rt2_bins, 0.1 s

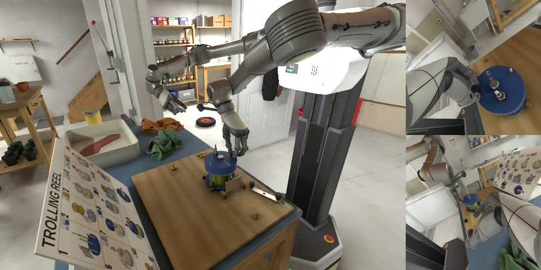R 537 -292 212, -71 41 -57, 50 87 0, 21, tips 15 24 122, 17 77 124, 7 47 80, -11 43 71. L 491 49 132, 0 0 -100, 13 -99 0, 18, tips 16 -33 134, 26 -67 135, 6 -67 135, -11 -47 60. Base. Camera 852 558 498, -39 -82 -43, -89 44 -4

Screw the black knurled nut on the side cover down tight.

0 128 128 128 128 128 128 202 128 128 128 128 128 128 128 128 128 128 128 128 128 128 128 128 128 131 209 128 128 128 128 128 128 128 128 128 128 128 128 128 128 128
